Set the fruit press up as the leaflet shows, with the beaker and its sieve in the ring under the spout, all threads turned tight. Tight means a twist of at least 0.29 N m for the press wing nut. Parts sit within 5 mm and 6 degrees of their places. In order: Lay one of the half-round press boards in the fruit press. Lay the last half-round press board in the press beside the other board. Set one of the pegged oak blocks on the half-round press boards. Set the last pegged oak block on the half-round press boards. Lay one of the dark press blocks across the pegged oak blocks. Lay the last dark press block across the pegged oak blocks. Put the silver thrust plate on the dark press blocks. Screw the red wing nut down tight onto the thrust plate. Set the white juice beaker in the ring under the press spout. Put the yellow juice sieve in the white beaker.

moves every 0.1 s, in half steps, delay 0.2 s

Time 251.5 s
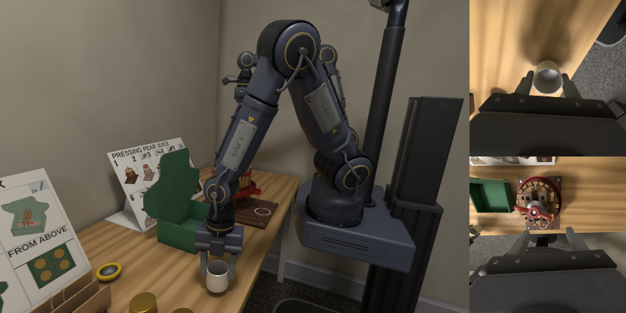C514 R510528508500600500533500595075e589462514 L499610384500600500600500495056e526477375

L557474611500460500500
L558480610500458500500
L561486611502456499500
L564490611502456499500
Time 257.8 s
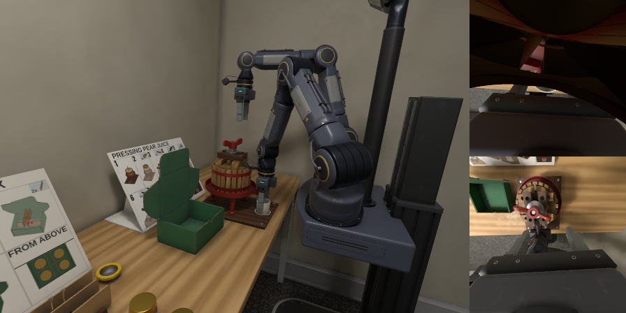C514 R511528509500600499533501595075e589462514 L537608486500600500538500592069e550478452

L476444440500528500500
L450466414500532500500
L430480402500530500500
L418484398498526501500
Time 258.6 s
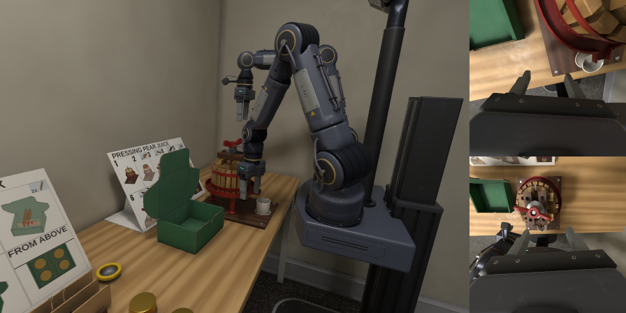C514 R511528508500600499533501595075e589462514 L515591455501600500569499572069e536467416

L410498403499524503500
L408502404498524501500
L409506406498524501500
L408510404498526501500
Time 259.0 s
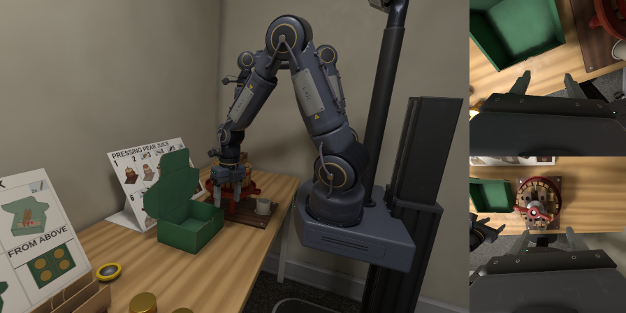C514 R511528508500600500533501595075e589462514 L494591433500600501581499559069e529470401

L411516409500528500500
L407520410501528502500
L405524414499528503500
L403530419498526501500
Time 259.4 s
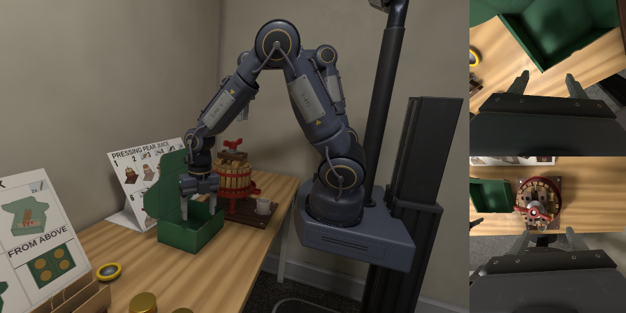C514 R510528508500600500533500595075e589462514 L473594413501600501591499541075e519477391

L402534432498522501500
L399536441499520503500
L398538451501516502500
L401538461501512502500
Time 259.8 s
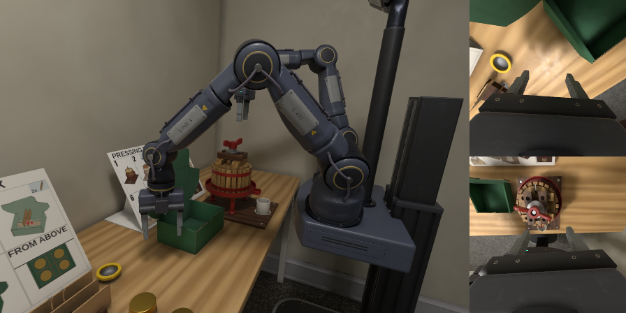C514 R510528508500600500533500595075e589462514 L451601396501600500597499523075e507492385

L416538473499508503500
L432534482499506503500
L452530492
L473526498
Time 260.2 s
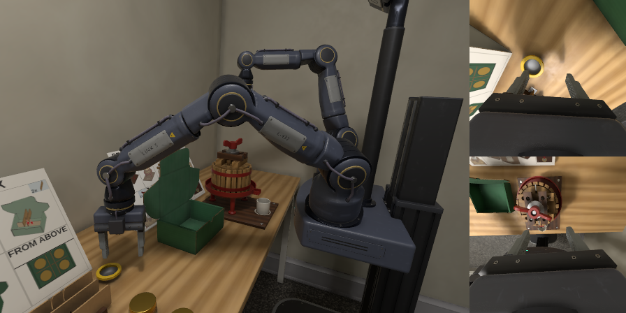C514 R510528508500600500533500595075e589462514 L431610388501600500599499515075e496511384

L489512502
hold
hold
hold
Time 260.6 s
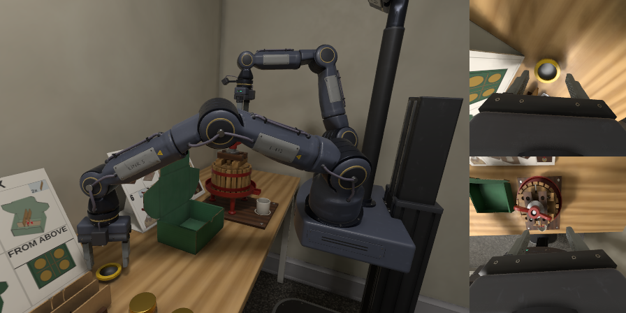C514 R510528508500600500533500595075e589462514 L425614387500600501599500514075e494518385

L501498502
hold
L503500501
L504508502
L502518503497500499500
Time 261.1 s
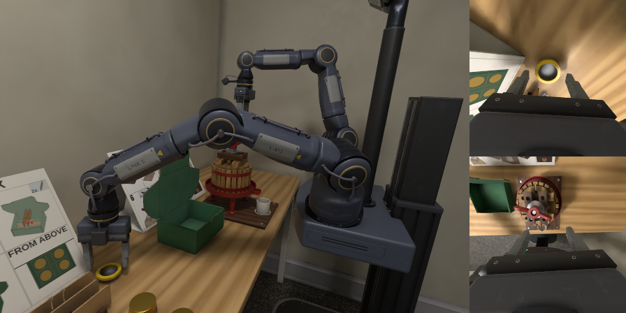C514 R510528508500600500533500595075e589462514 L425615387500600501599500514075e494518385

L499520503
L500518504500500500460
L503510501501500502460
L503502501500500500460
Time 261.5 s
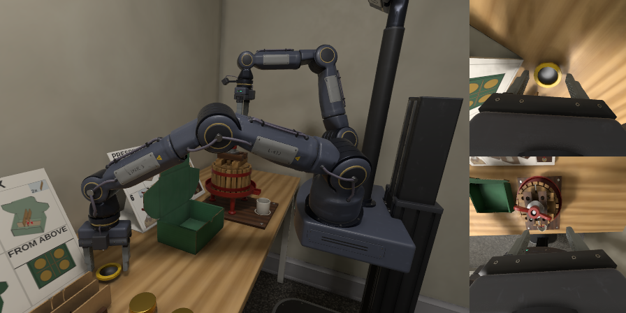C514 R510528508500600500533500595075e589462514 L425619387500600500599500514075e493521386

hold
L501498502500502500460
L503498501501502502490
L503498501500500500490
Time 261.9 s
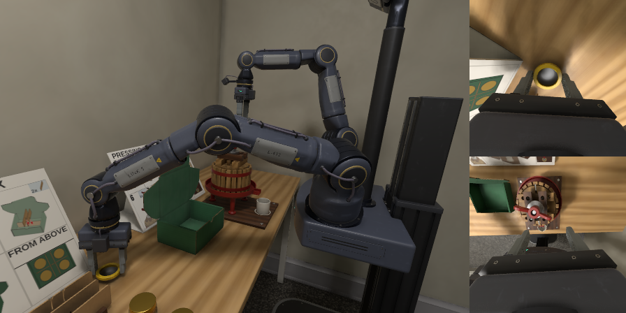C514 R510528508500600500533500595075e589462514 L425620387500600500599500514058e493521386

L503498501500498500490
hold
hold
hold
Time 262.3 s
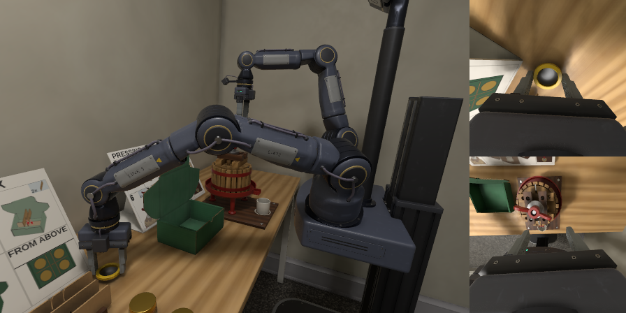C514 R510528508500600500533500595075e589462514 L425620387500600500599500514058e493521385

hold
hold
L502498503
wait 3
L520482506
L539464513500498500500
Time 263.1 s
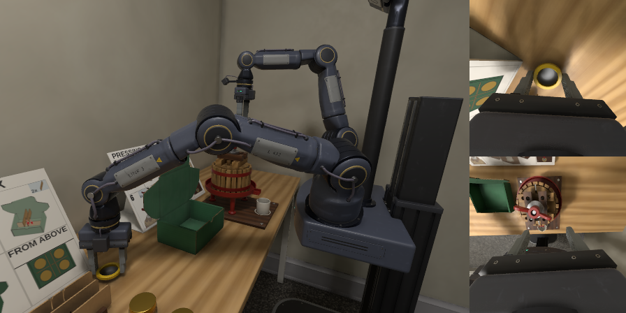C514 R510528508500600500533500595075e589462514 L425620388500600500599500514058e493521386

L564448523500492500500
L587442532500490500500
L600438541500486500500
L603440546499482498500
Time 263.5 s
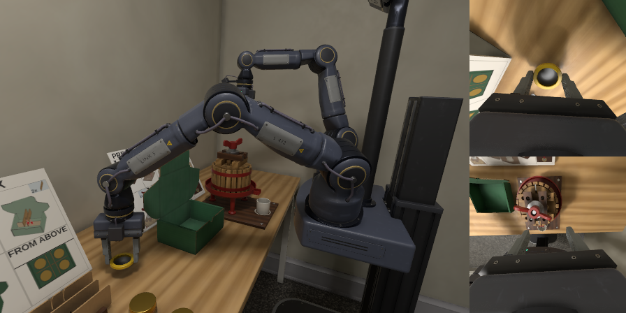C514 R510528508500600500533500595075e589462514 L438610392499600500598501519058e500503385

L605442554499478498500
L604446559499476498500
L601452566501474497500
L600458571502470499500
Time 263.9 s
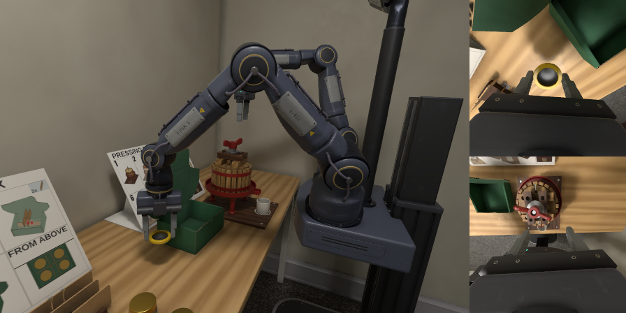C514 R510528508500600500533500595075e589462514 L460598403499600499594501534058e514483389

L599468577500470500500
L598476580499470498500
L600484583499472498500
L597492581502474499500
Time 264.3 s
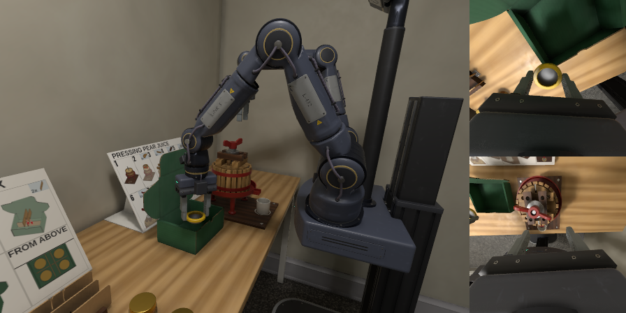C514 R510528508500600500533500595075e589462514 L482591420499600500584501554058e526472396

L599498584502474499500e533480552
L597504585500476500500
L596510584500478500500
L595514582502480499500
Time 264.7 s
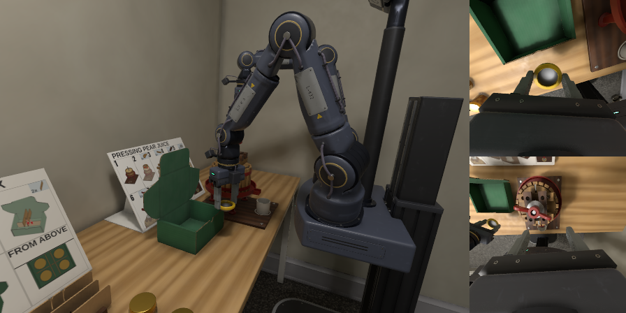C514 R511528508500600500533500595075e589462514 L504590438499600499572501570058e535467407

L593516583501480497500
L590516585502480499500
L588518586502480499500
L583518585500480500500
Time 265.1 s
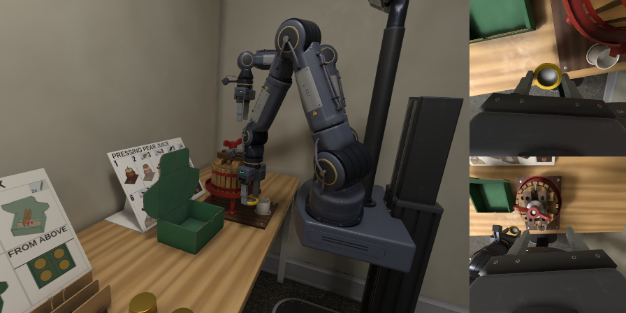C514 R510528508500600500533500595075e589462514 L525594456500600500560500580058e542466424

L575516588500480500500
L558514584502480499500
L537512576502480499500
L514510562502484499500
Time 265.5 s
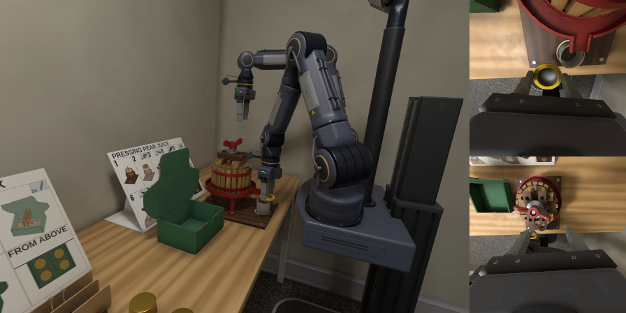C514 R511528509500600500533500595075e589462514 L541598475500600499547501588058e552470441

L501514542502488499500
L494518520
L496512505501498502500
hold
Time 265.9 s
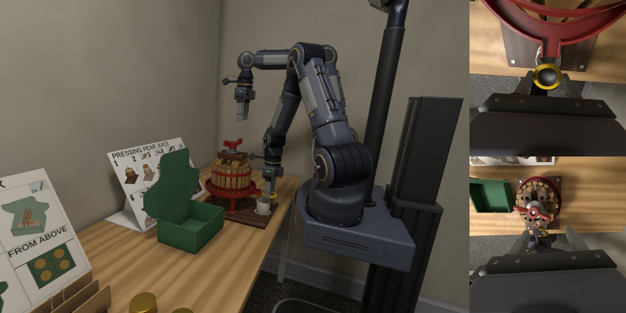C514 R511528509500600500533500595075e589462514 L542601485500600499538500592058e554474449

L501498497500500500500
hold
hold
hold
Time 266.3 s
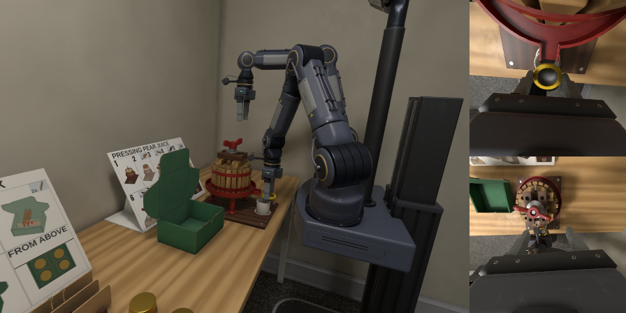C514 R511528509500600499533501595075e589462514 L542602485500600500538500592058e554474449

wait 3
L501500497
L500500496
hold
hold
L502498499
hold
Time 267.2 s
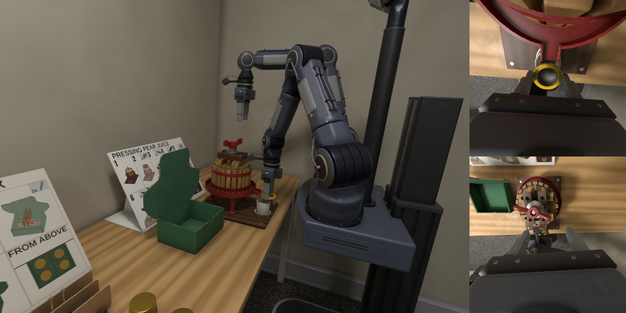C514 R511528509500600499533501595075e589462514 L541602485500600500538500592058e553474449

L497502499
L496506500
L493508500
L493504500
L492500503
L490500504
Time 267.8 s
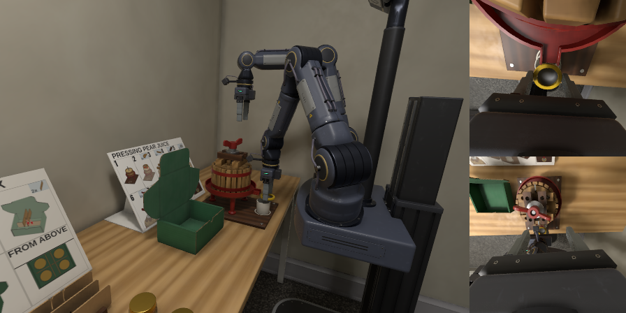C514 R511528509500600499533501595075e589462514 L540603485500600499538500592058e552476450

L490500504
L491500501
L494502499
L497506499
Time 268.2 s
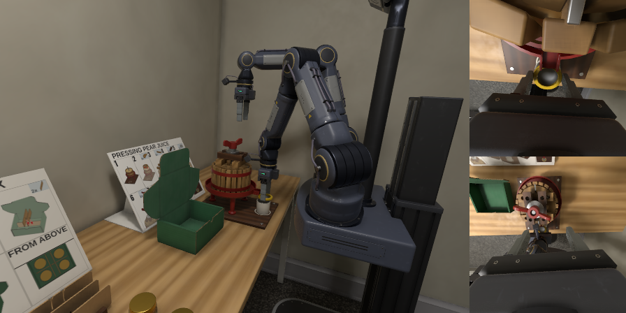C514 R511528509500600499533501595075e589462514 L538603486500600500538500592058e551476451

L498510501
L500510500
L500510500
L502510499
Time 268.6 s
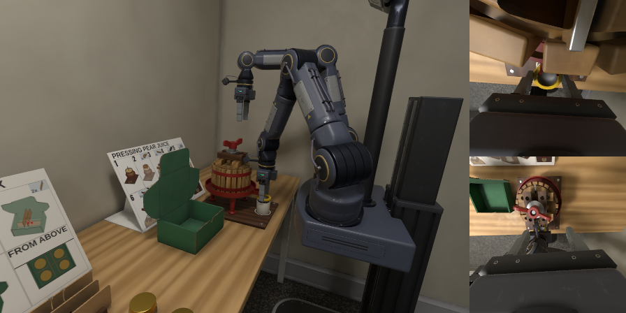C514 R511528509500600499533501595075e589462514 L537605486500600499538501592058e550478452

L502510499
L502506499
L502498499
hold
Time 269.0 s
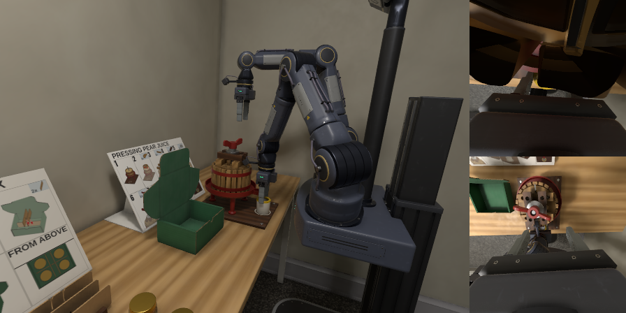C514 R511528509500600499533501595075e589462514 L537607486500600500538500592058e549479453

L501500497
L501500497
hold
hold
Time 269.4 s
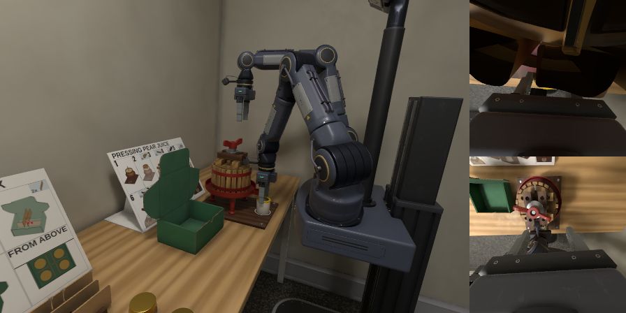C514 R511528509500600499533501595075e589462514 L537607486500600500538500592058e549479453

L501500497500500500512
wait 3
L502498499
hold
hold
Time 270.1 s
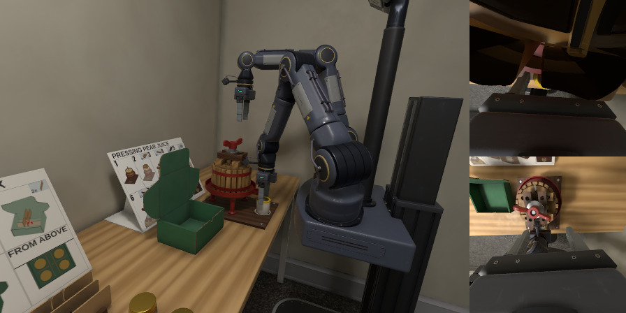C514 R511528509500600499533501595075e589462514 L537607486500600500538500592070e549479453

hold
L501476494
L503454486
L506442465
L509440440
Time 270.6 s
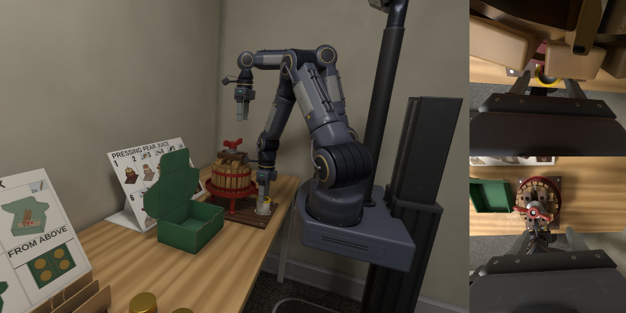C514 R511528509500600499533501595075e589462514 L537602485500600500538500592070e551475449

L502444418
L493448403
L485454398
L481458396
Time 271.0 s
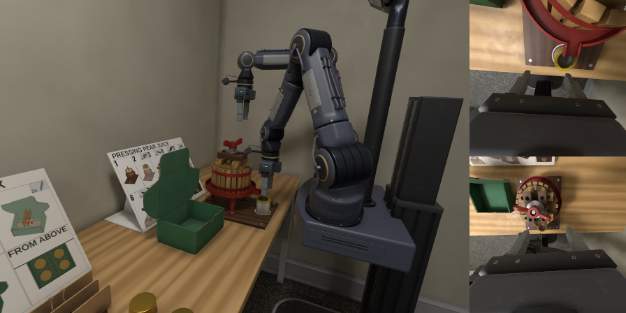C514 R511528509500600499533501595075e589462514 L537590469500600500538500592070e553465430

L481462403
L481466408
L486476421
L487484435
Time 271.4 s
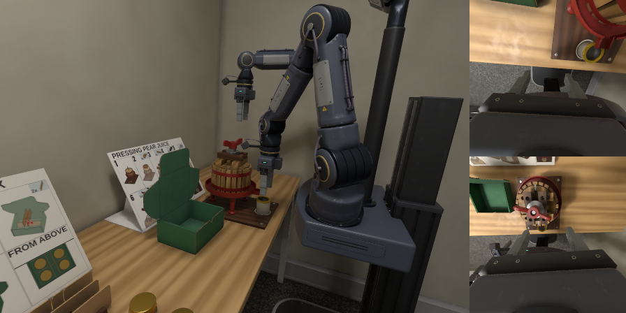C514 R511528508500600499533501595075e589462514 L532581447500600501538499592070e554459406

L490496454
L494504473
L499504487
hold
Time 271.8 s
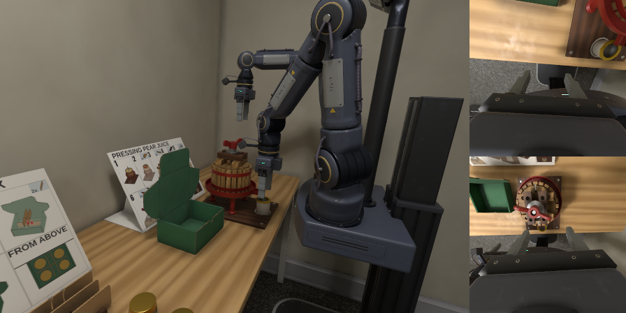C514 R510528508500600500533500595075e588462514 L530580437500600500538500592070e555459396

L502500499501500502500
hold
hold
hold
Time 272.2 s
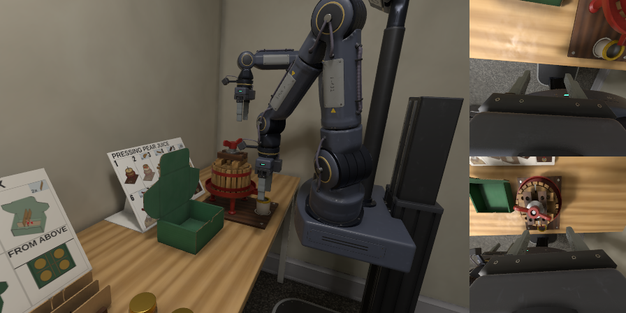C514 R511528508500600500533500595075e588462514 L530580436500600500538500592070e555459396

hold
L501498502
hold
L501500502
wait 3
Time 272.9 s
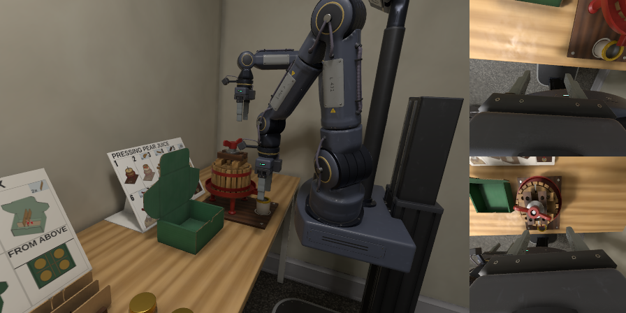C514 R511528508500600500533500595075e589462514 L529580437500600500538500592070e555459397

hold
hold
hold
hold
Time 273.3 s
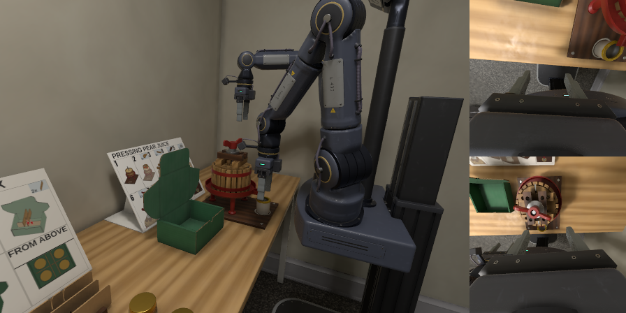C514 R511528508500600500533500595075e589462514 L529580437500600500538500592070e555459396

hold
hold
hold
